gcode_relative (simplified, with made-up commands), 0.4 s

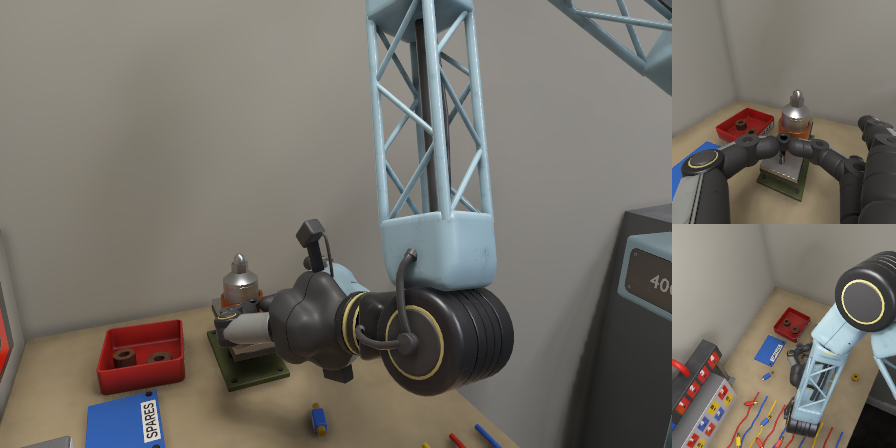R 622 -214 100, 47 -84 -26, -87 -48 -1, 9, tips 0 -18 158, 30 103 172, 0 15 160, -30 102 173. Camera 666 325 368, -25 -92 -29, -97 26 0

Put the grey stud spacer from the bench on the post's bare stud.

G91 G1 X-0.2 Y1.6 Z-7.4 A0.0 B0.0 C0.0 S0.0
